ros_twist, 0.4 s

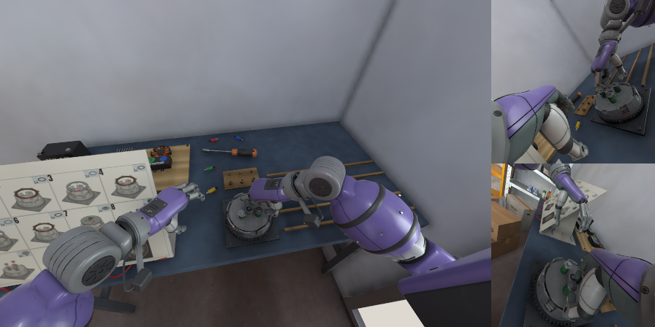R 366 -120 70, 5 7 -100, 57 82 9, 16, tips 17 25 106, 17 69 108, 7 44 73, -10 40 65. L 383 59 113, 28 -26 -92, -67 63 -39, 70, tips 15 -4 125, 21 -89 125, 4 -89 125, -12 -90 122. Base. Camera 132 -20 539, 65 -17 -74, -25 -97 0

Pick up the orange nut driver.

right_twist: {linear: {x: 0.000, y: 0.000, z: 0.043}, angular: {x: 0.00, y: 0.00, z: 0.00}}
right_gripper: {position: 0.016}
right_thumb: {thumb_x: 0.000, thumb_y: 0.000, thumb_z: 0.000}
right_index: {index_x: 0.000, index_y: 0.000, index_z: 0.000}
right_middle: {middle_x: 0.000, middle_y: 0.000, middle_z: 0.000}
right_ring: {ring_x: 0.000, ring_y: 0.000, ring_z: 0.003}
left_twist: {linear: {x: 0.000, y: 0.000, z: 0.000}, angular: {x: 0.00, y: 0.00, z: 0.00}}
left_gripper: {position: 0.070}
left_thumb: {thumb_x: 0.000, thumb_y: 0.000, thumb_z: 0.000}
left_index: {index_x: 0.000, index_y: 0.000, index_z: 0.000}
left_middle: {middle_x: 0.000, middle_y: 0.000, middle_z: 0.000}
left_ring: {ring_x: 0.000, ring_y: 0.000, ring_z: 0.000}
cmd_vel: {linear: {x: 0.000, y: 0.000}, angular: {z: 0.000}}
